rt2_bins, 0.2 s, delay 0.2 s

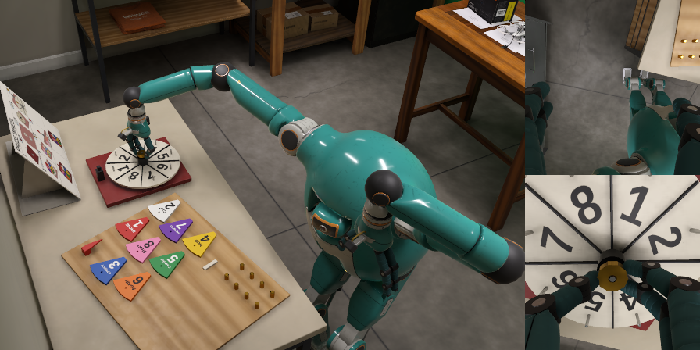R 358 -704 84, -2 -2 -100, 25 -97 1, 20, tips 0 -20 145, 12 19 146, -12 15 146. L 329 291 411, 0 0 -100, 0 -100 0, 126, tips 0 75 145, 12 -74 147, -12 -74 147. Base. Camera 1051 797 1426, -48 -58 -67, -79 62 3

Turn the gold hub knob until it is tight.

0 128 129 128 128 128 128 245 128 128 128 128 128 128 128 128 128 128 128 128 128 128 128 0 128 128 128 128 128 128 128 128 128 128 128 128
